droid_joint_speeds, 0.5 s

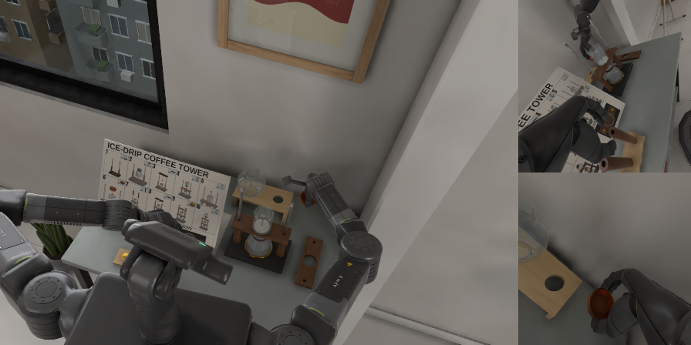R joints 77 28 -98 51 66 -39 38, 681 -243 854, 1 0 -100, 100 1 1, 52, tips 15 13 124, 24 80 125, 6 80 125, -9 41 58, -21 41 53. L joints 84 62 -107 130 50 -43 37, 362 150 912, 0 0 -100, -69 72 0, 36, tips 15 -21 124, 24 -72 125, 6 -72 125, -10 -40 66, -21 -39 60. Torso joints 339. Base. Camera -253 -151 2037, 64 6 -76, 20 -98 9

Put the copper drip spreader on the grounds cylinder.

[0.27, 0.02, 0.05, 0.49, 0.00, -0.31, 0.06, 0.62, 0.000, 0.000, 0.000, 0.000, 0.000, 0.000, 0.000, 0.000, 0.000, -0.001, 0.001, -0.003, -0.001, 0.002, -0.004, 0.00, 0.00, 0.00, 0.00, 0.00, 0.00, 0.00, 0.62, 0.000, 0.000, 0.000, 0.000, 0.000, 0.000, 0.000, 0.000, 0.000, 0.000, 0.000, 0.000, 0.000, 0.000, 0.000, -0.001, 0.000, 0.000, 0.000]
